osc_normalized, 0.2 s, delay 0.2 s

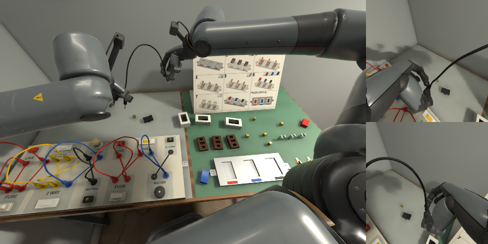R 587 -124 1037, -15 47 -87, 99 6 -14, 0, tips 18 34 108, 25 56 108, 6 45 63, -14 43 57. L 523 33 1030, 19 -45 -87, -66 -72 23, 0, tips 18 -34 108, 25 -55 108, 6 -45 63, -14 -43 57. Base. Head -20 50. Camera 138 -26 1332, 60 -22 -77, -34 -94 0

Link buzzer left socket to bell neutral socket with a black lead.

[0.011, 0.000, -0.006, 0.003, 0.004, 0.002, 1.00, 0.000, 0.000, 0.000, 0.000, 0.000, 0.000, 0.000, 0.000, 0.000, 0.000, 0.000, 0.000, 0.015, 0.000, -0.006, 0.000, 0.004, 0.000, 0.99, 0.000, 0.000, 0.000, 0.000, 0.000, 0.000, 0.000, 0.000, 0.000, 0.000, 0.000, 0.000, -0.131, 0.000, -0.001, 0.000, 0.000]
